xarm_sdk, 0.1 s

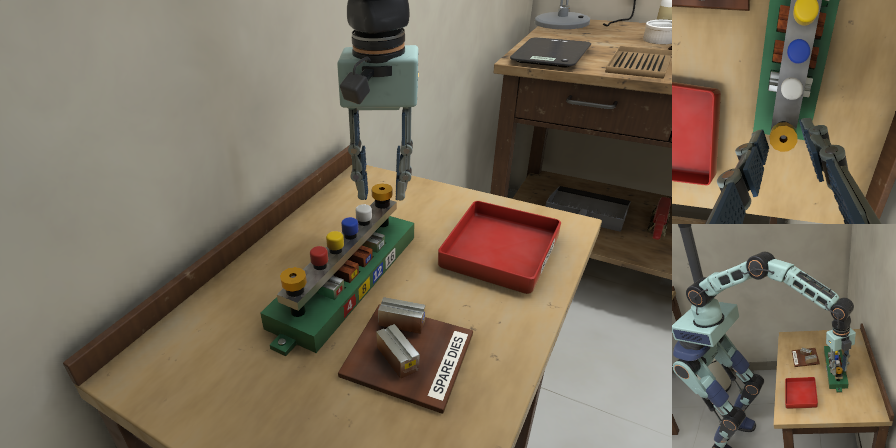R 680 -78 98, 0 0 -100, 72 69 0, 40. Base. Camera 200 350 465, 67 -48 -56, -62 -78 -7
arm.set_servo_cartesian([679.9, -77.8, 98.1, 180.0, 0.1, 133.6])
arm.set_gripper_position(247)
base.move(0.0, 0.0, 0.0)

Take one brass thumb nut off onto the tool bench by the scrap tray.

arm.set_servo_cartesian([679.8, -77.9, 98.0, 180.0, 0.1, 103.5])
base.move(-0.2, 0.0, 0.0)
